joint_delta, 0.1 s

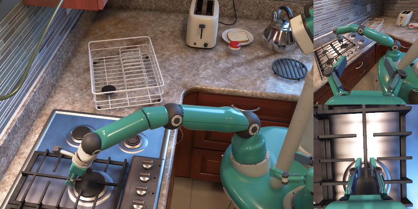R joints 11 56 39 -38 61 -138, 709 -430 958, 32 -32 -89, -71 -71 0, 22. L joints 2 -17 109 50 87 79, 297 107 1291, 5 -94 -35, -99 0 -15, 96. Torso joints 524. Camera 927 401 2058, -43 -60 -68, -81 59 0

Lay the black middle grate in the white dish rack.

R506505515495479509500
